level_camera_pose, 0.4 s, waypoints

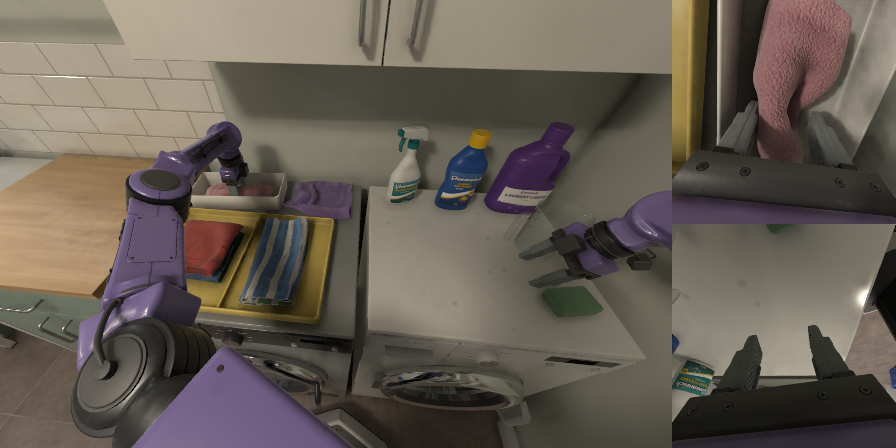R 443 460 303, -36 92 17, -11 14 -98, 56. L -346 535 680, -11 99 8, 2 -7 100, 58. Base. Head 32 46. Camera 572, 0 72 69, 100 0 0
R611615326464592517489514402056 L414634420489599508502493600058 B500500500 E500500

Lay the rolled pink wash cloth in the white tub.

L414623420488598513502487599055
